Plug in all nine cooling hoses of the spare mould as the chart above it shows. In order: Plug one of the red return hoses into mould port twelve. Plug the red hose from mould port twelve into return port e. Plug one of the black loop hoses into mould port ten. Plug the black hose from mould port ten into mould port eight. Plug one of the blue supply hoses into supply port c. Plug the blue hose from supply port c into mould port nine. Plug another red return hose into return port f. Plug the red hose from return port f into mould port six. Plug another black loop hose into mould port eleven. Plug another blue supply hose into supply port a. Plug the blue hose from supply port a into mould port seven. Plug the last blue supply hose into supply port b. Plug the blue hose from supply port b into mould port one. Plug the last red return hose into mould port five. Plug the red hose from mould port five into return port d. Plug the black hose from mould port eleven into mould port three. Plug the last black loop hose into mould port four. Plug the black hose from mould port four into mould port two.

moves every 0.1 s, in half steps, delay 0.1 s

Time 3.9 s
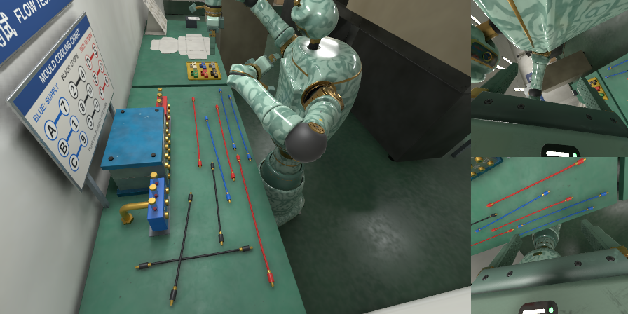C548 R485601500500600500497500600110e526560558 L540596446550528582439578511110e549584338

L501592441450546548500e470474528
L486582436449542543500e470474531
L473568434450536541500e472474531
L463554433449532539500e476474529
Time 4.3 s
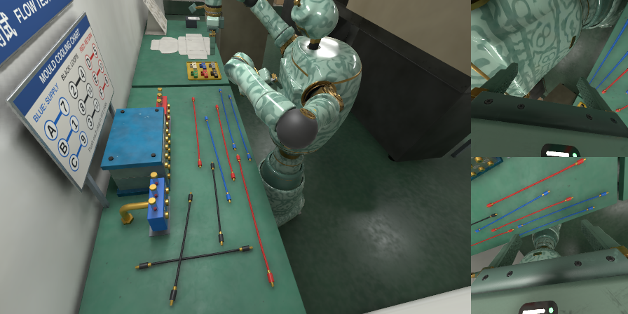C548 R485601500500600500497500600110e526559558 L542616434556569547419558512110e543579343

L454542434449526536500e477478528
L449528437451520535500e479478530
L448516443453516531500e480476529
L449506449457514529500e482478528
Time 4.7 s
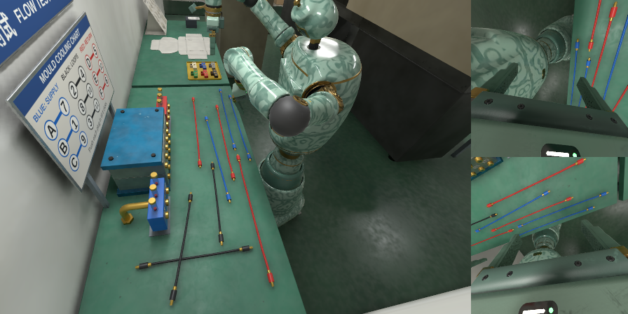C548 R485601501500600500497500600110e526560558 L533625420541591509409540511110e539574349

L449500456461510529500e484482527
L452494461463506528500e485482526
L457488468466504526500e488482522
L463486474470502523500e488486522
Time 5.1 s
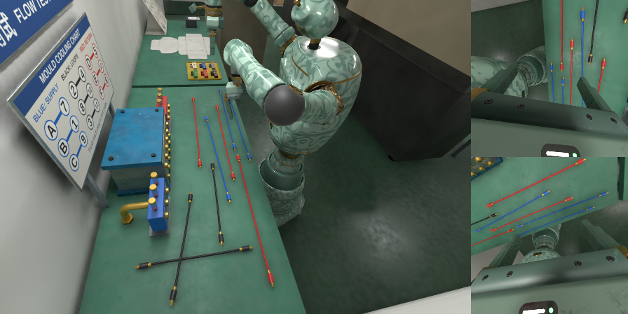C548 R485601501500600500497500600110e526559558 L522626410522596481403524509110e536571354

L466484479473500521500e488488522
L471484483479498520500e492490517
L474484485483498518500e495488515
L481486488485498514500e494492513
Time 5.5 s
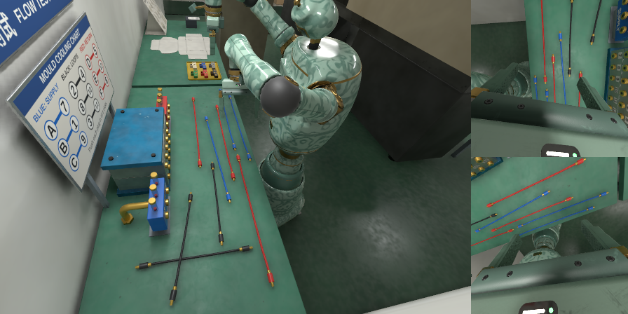C548 R485601501500600500497500600110e526560558 L515623406508593463401511506110e534568357

L483486492487498513500e494492513
L487490494490498511500e496494509
L491492496493500507500e497496507
L494494499496500505500
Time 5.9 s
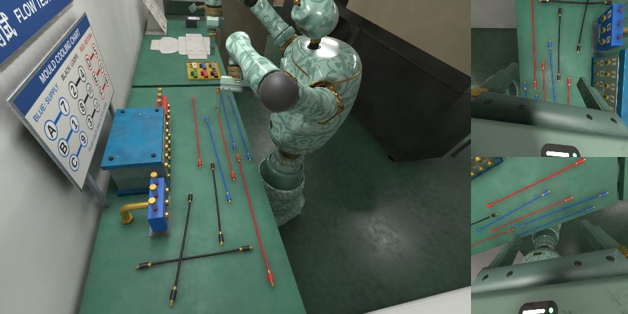C548 R485601501500600500497500600110e526559558 L511620404500589455400502503110e533567360

hold
hold
hold
B501502500
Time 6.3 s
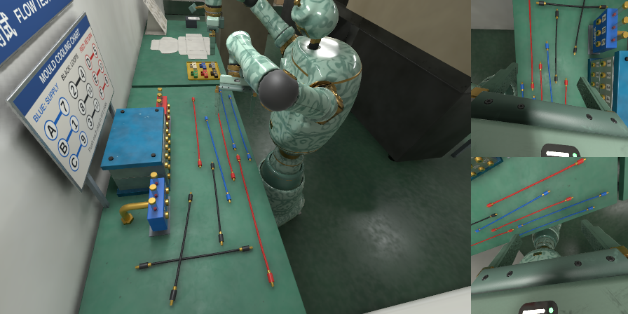C548 R485601501500600500497500600110e526560558 L510619403498588453400500503110e533566360

B505511499
B511524497
L497502492500500500500 B516535496
B519540496
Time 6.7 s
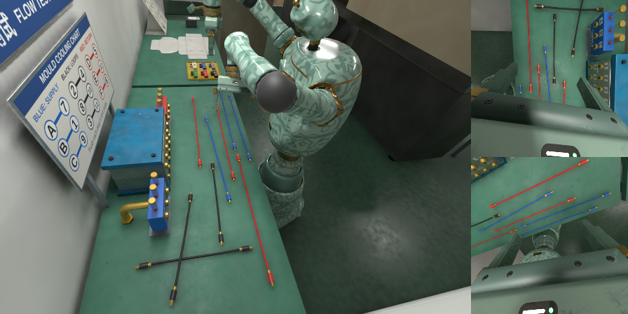C548 R483601495500600500498500600110e524560554 L508619398498588453400500504110e530566356

L500500496 B518539496
B514530497
B508518498
hold
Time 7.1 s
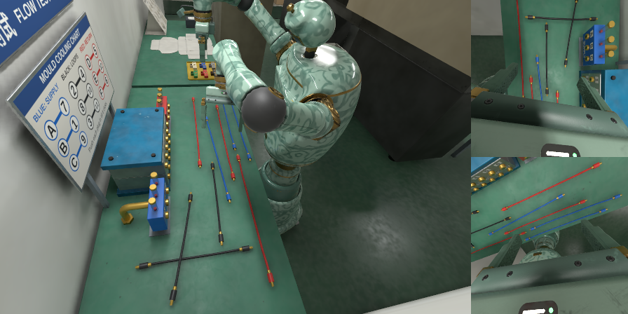C548 R476601480500600500499500600110e518560539 L500619383498588453400500505110e523566341

hold
hold
hold
hold
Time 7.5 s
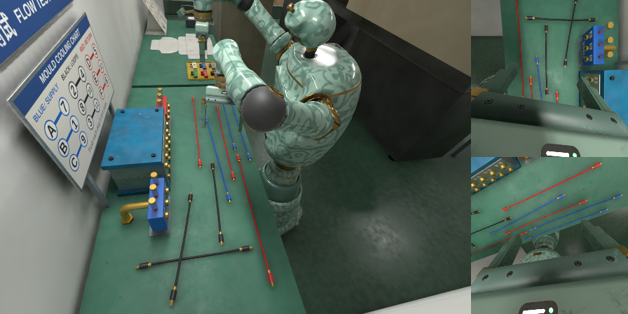C548 R476601481500600500499500600110e518560538 L500619383498588453400500505110e522566340

R500506500 L500506500e505492504
R499522503e496520500 L501520502e511488507
R498538501e492536503 L500536500e512496509
R500542500e492542505 L500542500e510508508
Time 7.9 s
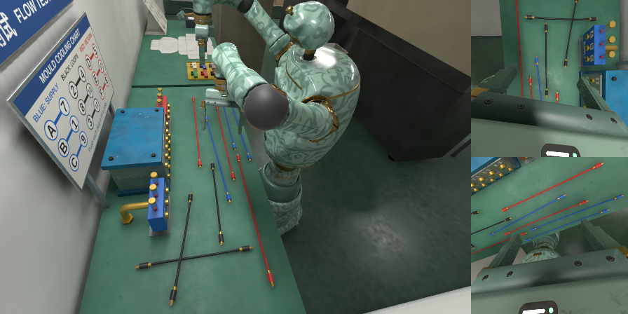C548 R476605481500600500499500600110e517561538 L500622383498588453400500505110e523565340

R502534499e493536504 L500536500e507508507
R504516500e498520504 L503518501e509498506
R506502501 L506502501e509490504
hold
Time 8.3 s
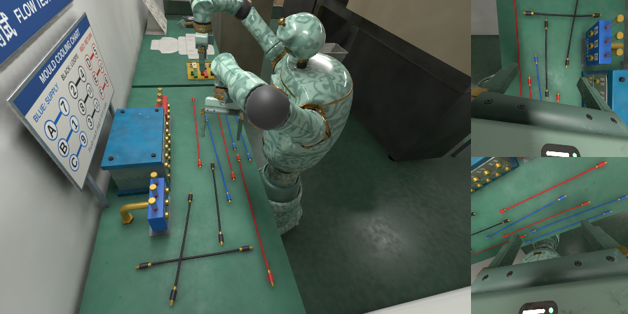C548 R476610481500600500499500600110e516568539 L500629383498588453400500505110e525566342

hold
hold
R498502504500500500460 L498504501500500500460
R491508520500504507460 L494520509500498500460
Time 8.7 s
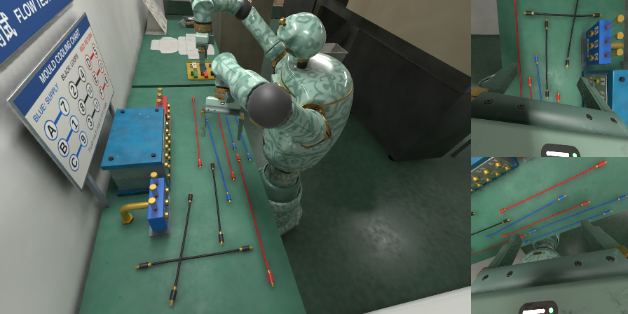C548 R476610481500600500499500600110e516568539 L500628383498588453400500505110e525565342

R480518540501510516460 L485540521500494500460
R468530562500514523460 L474562535500492500460
R460538579502518529466 L467578542500490500500
R457540586503520531500 L465586545500490500500
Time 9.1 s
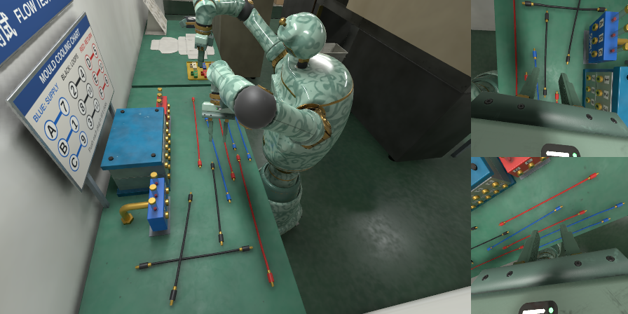C548 R471615490488599501506500600034e519572546 L496638388500588453400500501034e519569346

R456540584504520533500 L465588545501490502500
R457540583506518532500 L465586545501490502500
R458538580506518532500 L464588544501488502500
R463532570505516527500 L465588545503490501500
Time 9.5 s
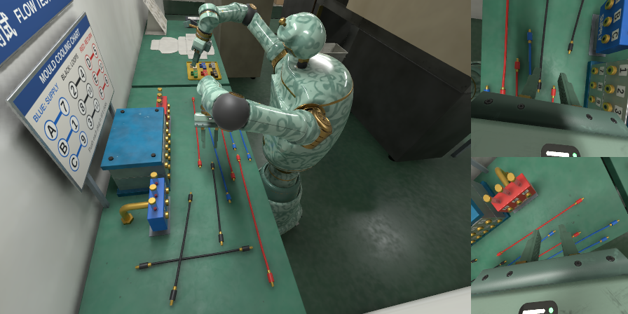C548 R462624508466594507520500598034e525580558 L489657398504588453400500493034e506581357

R473524555505512520500 L465588545503490501500
R487514529505506511500 L464586544501490502500
R496504509 L465586543501490502500
L471572537501492502500
